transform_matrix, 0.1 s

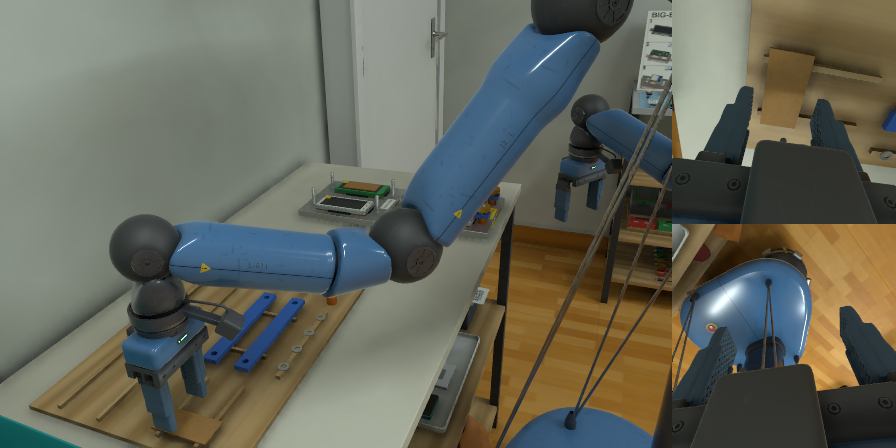R 243 -261 -9, 0 0 -100, -26 -97 0, 94. L 317 710 54, 0 0 -100, 37 -93 0, 53. Base. Camera -242 944 567, 66 -62 -44, -70 -71 -6
right matrix: 0.966 -0.257 -0.002 0.243 -0.257 -0.966 0.001 -0.261 -0.002 -0.001 -1.000 -0.009; gripper: 0.094
left matrix: 0.930 0.367 0.004 0.317 0.367 -0.930 0.004 0.710 0.006 -0.002 -1.000 0.054; gripper: 0.053
base: 0.000 0.000 0.000

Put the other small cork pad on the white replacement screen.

right matrix: 0.966 -0.257 -0.002 0.243 -0.257 -0.966 0.001 -0.261 -0.002 -0.001 -1.000 -0.010
left matrix: 0.930 0.367 0.004 0.316 0.367 -0.930 0.003 0.709 0.005 -0.002 -1.000 0.045
